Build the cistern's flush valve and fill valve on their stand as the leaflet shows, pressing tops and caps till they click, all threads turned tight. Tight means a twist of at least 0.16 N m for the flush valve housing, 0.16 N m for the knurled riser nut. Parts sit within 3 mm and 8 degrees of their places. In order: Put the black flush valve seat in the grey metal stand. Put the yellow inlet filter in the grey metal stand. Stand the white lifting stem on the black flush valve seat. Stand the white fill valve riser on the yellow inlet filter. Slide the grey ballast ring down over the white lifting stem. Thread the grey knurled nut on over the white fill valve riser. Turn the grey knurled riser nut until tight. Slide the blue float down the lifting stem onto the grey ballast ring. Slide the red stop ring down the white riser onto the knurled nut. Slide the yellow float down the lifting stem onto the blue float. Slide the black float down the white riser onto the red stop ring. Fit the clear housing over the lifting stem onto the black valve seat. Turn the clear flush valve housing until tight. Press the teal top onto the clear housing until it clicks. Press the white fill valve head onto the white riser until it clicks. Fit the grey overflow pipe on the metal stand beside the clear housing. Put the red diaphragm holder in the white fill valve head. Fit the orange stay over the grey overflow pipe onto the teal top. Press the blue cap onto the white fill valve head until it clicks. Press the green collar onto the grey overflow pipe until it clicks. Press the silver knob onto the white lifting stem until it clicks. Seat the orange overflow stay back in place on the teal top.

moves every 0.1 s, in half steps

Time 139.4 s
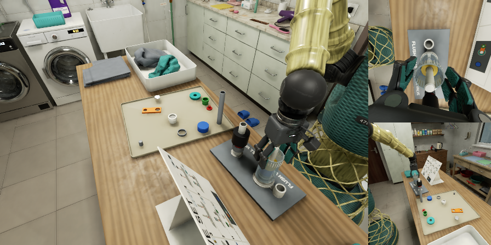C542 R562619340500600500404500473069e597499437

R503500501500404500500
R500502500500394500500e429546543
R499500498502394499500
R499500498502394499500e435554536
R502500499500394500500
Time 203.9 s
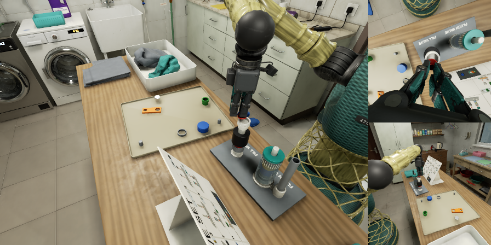C542 R541598370500600500486500401010e559541488

R518508496
R510510498
R504512498
R500512500
R500514500
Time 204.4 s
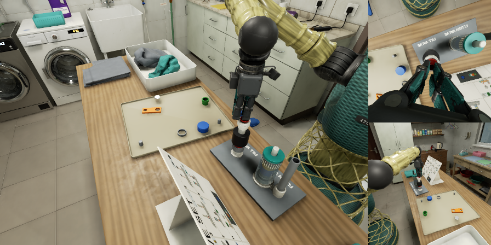C542 R543600369500600500486500401010e559541488

R502516499
R502514499
R500510500
hold
hold
R500502500500500500513
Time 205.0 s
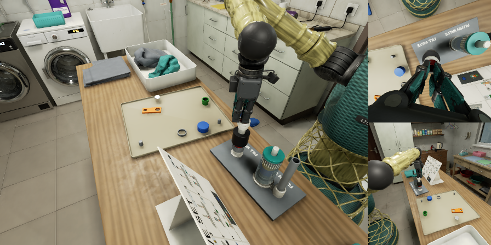C542 R543603369500600500486500401010e559542488

hold
hold
hold
R498492501e498504501
R495476504e501500502
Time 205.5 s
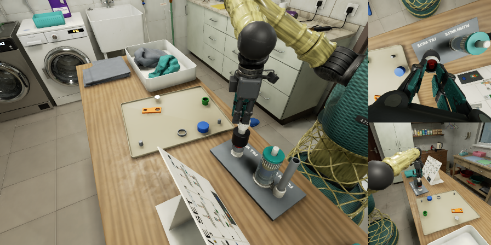C542 R542602369500600500486500401024e559542488

R480470518500498500525e504502514
R457478537e503512527
R436496553500498500500e500524538
R426510560500496500500e497530541
R425516563502496499500e497532541
